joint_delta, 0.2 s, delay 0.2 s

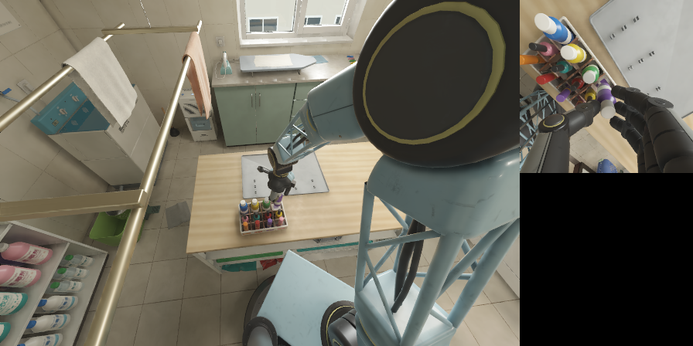R joints -55 21 -6 128 -3 28 53, 400 377 170, 8 0 -100, 100 -1 8, 21, tips 0 -21 176, 30 16 178, 0 23 179, -30 18 177. Torso joints 552. Base. Head 31 53. Camera 4 242 875, 51 31 -80, 51 -86 0

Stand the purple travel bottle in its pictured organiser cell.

R500504501501501495500485t500503499i500500500m500495499r500500500 B500500500 E499500
